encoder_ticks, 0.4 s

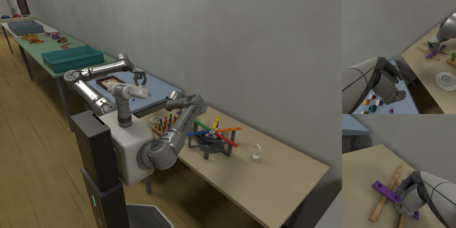R joints 107 3 -103 74 71 -65 104, 665 241 24, 0 0 -100, 100 -1 0, 17, tips 16 34 134, 25 67 135, 6 67 135, -11 43 68. L joints 101 121 -84 126 98 -64 26, 473 520 247, 0 0 -100, -100 4 0, 28, tips 15 -28 134, 26 -73 136, 7 -73 135, -11 -43 71. Torso joints 562. Base. Camera -362 -841 952, 54 66 -52, 77 -64 -1
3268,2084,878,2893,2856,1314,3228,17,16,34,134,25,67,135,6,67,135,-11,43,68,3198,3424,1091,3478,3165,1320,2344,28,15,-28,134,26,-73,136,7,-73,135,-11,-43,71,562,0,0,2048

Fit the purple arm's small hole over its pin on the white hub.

3304,2105,905,2905,2890,1294,3204,2,17,53,128,24,57,131,6,57,131,-11,44,63,3197,3426,1089,3480,3163,1324,2344,29,15,-29,134,26,-73,136,7,-72,135,-11,-43,71,564,0,0,2048
